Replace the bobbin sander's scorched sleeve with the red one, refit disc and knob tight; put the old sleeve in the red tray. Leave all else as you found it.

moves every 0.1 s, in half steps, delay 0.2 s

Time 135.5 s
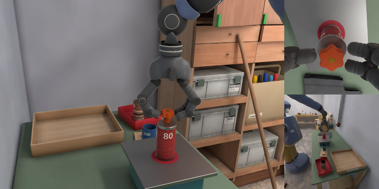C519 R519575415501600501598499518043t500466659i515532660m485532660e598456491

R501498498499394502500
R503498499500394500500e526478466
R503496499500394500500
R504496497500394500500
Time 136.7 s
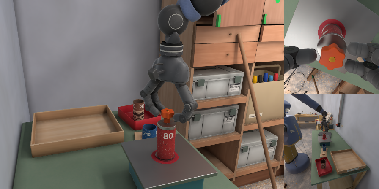C519 R519575415500600500421500561043t500466659i515532660m485532660e615442470

hold
R502496496500500500500
hold
R504498497t500510500i500491500m500492500
R504498497500504500500t500503499i500498499m500499500e488506512
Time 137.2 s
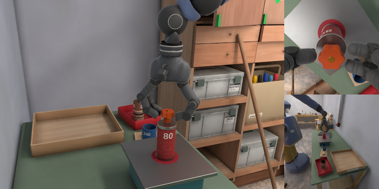C519 R519575415500600500408500539043t500466659i515532660m485532660e615443471

Rt500508497i500494498m500494498e484510519
R502498496500504500500t500498500i500495500m500495500e483512521
R502498496500506500500i500496500m500495500e484512519
R501496498500506500500t500497501i500496501m500496501e484510519
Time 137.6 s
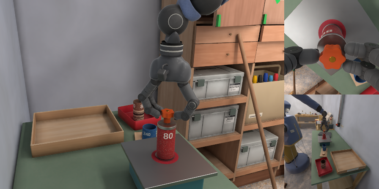C519 R519575415500600500409500541033t500472658i515527659m485527659e614443473

R502496496500504500500t500501500i500499500m500499500e482510518
R504498497500504500500t500510496i500494497m500494497e482512518
R503498499502528501500t500516493i500489495m500489495e471522532
R502498496502566501500t500518491i500486493m500486493
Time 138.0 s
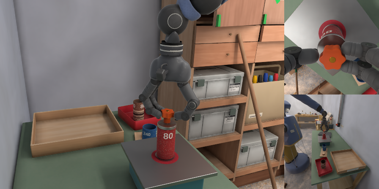C519 R519575415500600500411500545031t500470659i515523660m485523660e611445477

R501496498500594500500t500516492
R503496499500606500500t500517492i500486494m500486494
R503496499500606500500t500516493i500487495
R503496499500606500500t500515493i500488495m500487495
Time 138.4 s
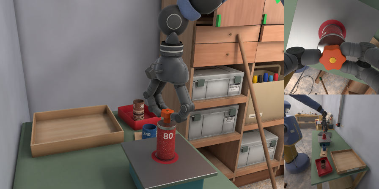C519 R519575415500600500444500583025t500474658i515521659m485522659e605450485

R503496499502604501500t500514493i500489495m500488495e471528523
R504496500503606499500t500513494i500490495m500489495
R505496498501606498500t500512495i500491496m500490496
R505496498500604500500t500511495m500491496e472528524
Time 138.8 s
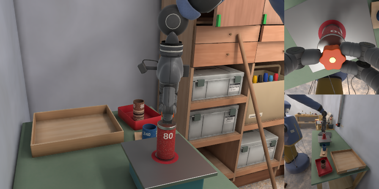C519 R519575415500600500518500598025t500474658i515521659m485522659e599455492

R505496498500602500500i500492496
R505496498502600501500
R505496498502600501500t500511496i500493497m500492497e474526516
R505496498502602501500
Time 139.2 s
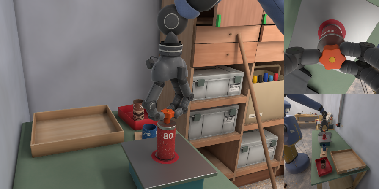C519 R519575415500600500581500558025t500473658i515521660m485522660e593461497

R506496496500602500500t500510496e476528517
R506498496500600500500
R506498496500600500500i500494497m500493497
R504498496500602500500t500510496e477526511
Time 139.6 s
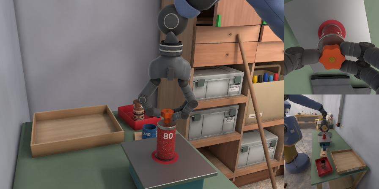C519 R519575415500600500599500487026t500473659i515520660m485521660e588467501

R504498496500600500500
R504496496500600500500
R504498496500600500500e479526507
R504498496501600498500
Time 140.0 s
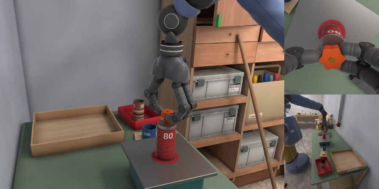C519 R519575415500600500564500423026t500473659i515520660m485521660e584472504

R504498496501600498500
R504498496500602500500e481524506
R504496496502598501500
R504498496500592500500e503496495
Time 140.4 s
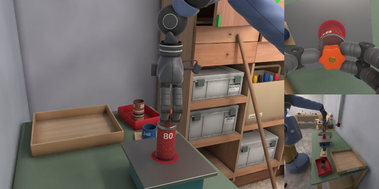C519 R519575415501600500496500400026t500473658i515521660m485522660e580478506

R503498495500590500500e506492496
R503496495500594500500
R503498495500598500500e483522507
R503498495500596500500e500500500
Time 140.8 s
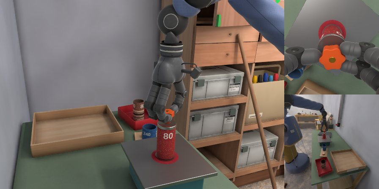C519 R519575415500600500433500426026t500473659i515521660m485522660e580478506

R503496495502592501500e507490495
R502496496502570501500
R502498496500534500500
hold
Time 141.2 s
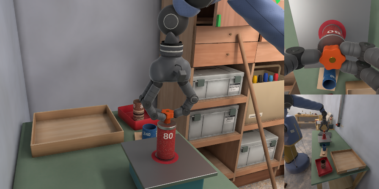C519 R519575415500600500401500485026t500473659i515521660m485522660e579478506

hold
Rt500506497i500496498m500494497e506490496
R502496496500496500500t500502499i500498499m500498499
R502496496500494500500t500499500i500501500m500501500e506490496
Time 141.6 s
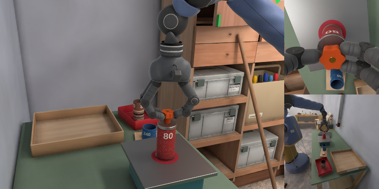C519 R519575415500600500400500494026t500473659i515521660m485522660e579479507

R502498496500494500500t500498500i500502500m500502500
R502498496502494501500t500497500i500503500m500503500
R502498496500488500500t500496500i500504500m500504500
R501498498500456500500t500492502i500509500m500509500
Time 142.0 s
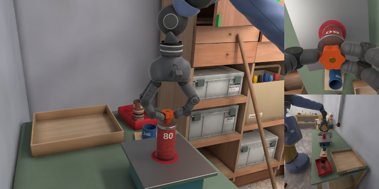C519 R519575415501600500400501490030t500471659i515523660m485524660e581476506

R503498499500420500500t500496500m500507500e512486495
R504496497500402500500
R504496497500400500500t500501499e517478488
R501496498500400500500
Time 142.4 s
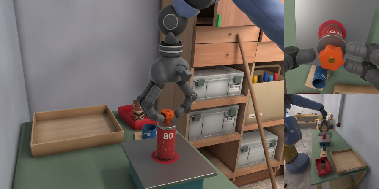C519 R519575415501600500413501451043t500465659i515531660m485531660e582475505

R501498498500398500500t500501500e517478488
R501498498500398500500
R503498499500400500500e520476487
R503498499500400500500
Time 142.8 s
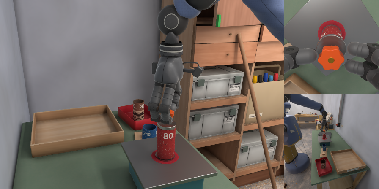C519 R519575415501600500469501405043t500466659i515532660m485532660e586469502

R504496497500400500500e521476484
R502498496500398500500
R501498498500398500500e522476482
R501498498498400499500
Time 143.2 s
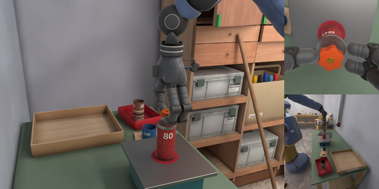C519 R519575415500600501542500409043t500466659i515532660m485532660e591464498

R504496497498398499500e524474478
R504498497500396500500
R504496497499394502500
R501498498499394502500e524476474
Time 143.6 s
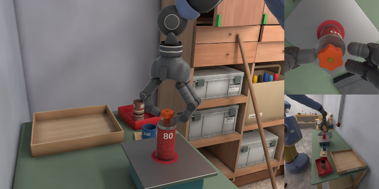C519 R519575415501600500593499463043t500466659i515532660m485532660e596458494

R500496500500394500500
R501496498500394500500
R502498496500394500500e523478467
R503498499500394500500
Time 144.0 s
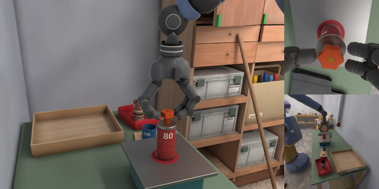C519 R519575415500600500592499539043t500466659i515532660m485532660e602452488

R504498497500394500500e527478464
R504498497498394499500
R503498499498396499500e524482461
R500496500499396502500
